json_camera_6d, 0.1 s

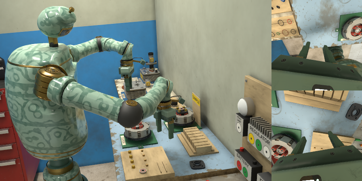R 129 184 1299, 8 95 31, 51 23 -83, 76. L -37 -18 1600, 7 95 31, -21 32 -93, 45. Base. Camera 1519, -7 -95 -31
{"right": {"position": [0.129, 0.184, 1.299], "rotation": [0.856, -0.227, 0.465, 0.511, 0.232, -0.828], "gripper": 0.076}, "left": {"position": [-0.037, -0.018, 1.600], "rotation": [0.976, -0.005, -0.218, -0.205, 0.319, -0.925], "gripper": 0.045}, "base": [0.000, 0.000, 0.000]}

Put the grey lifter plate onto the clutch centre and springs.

{"right": {"position": [0.167, 0.207, 1.264], "rotation": [0.919, -0.192, 0.346, 0.387, 0.260, -0.885], "gripper": 0.076}, "left": {"position": [-0.036, -0.018, 1.600], "rotation": [0.976, -0.004, -0.218, -0.205, 0.319, -0.925], "gripper": 0.045}, "base": [0.000, 0.000, 0.000]}
